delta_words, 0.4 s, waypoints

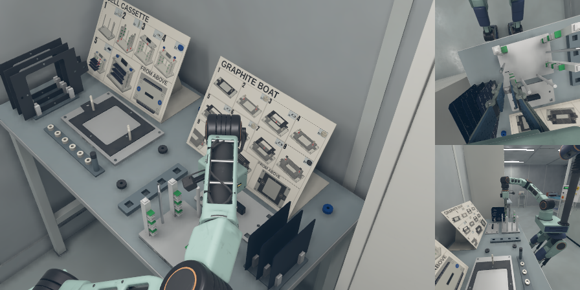R 18 966 731, 0 100 0, -71 0 71, 17. Base. Camera 1135, 1 70 71, 100 -1 0

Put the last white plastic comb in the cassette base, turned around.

R left 1 down 13 tipaway 0 close 16
